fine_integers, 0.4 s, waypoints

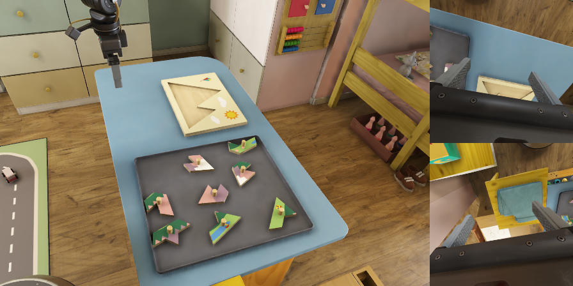R 415 -457 305, 0 0 -100, 0 100 0, 110. L 545 324 241, 0 0 -100, 0 100 0, 110. Base. Camera 489 -486 731, 31 65 -70, 92 -37 6
41512,-45692,30502,9,-31409,-3,11000,54521,32411,24149,9,31410,16,11000,0,0,0

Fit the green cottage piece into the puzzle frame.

41557,-45664,30434,9,-31409,-3,11000,54475,32454,24125,9,31410,16,11000,709,-4,-180
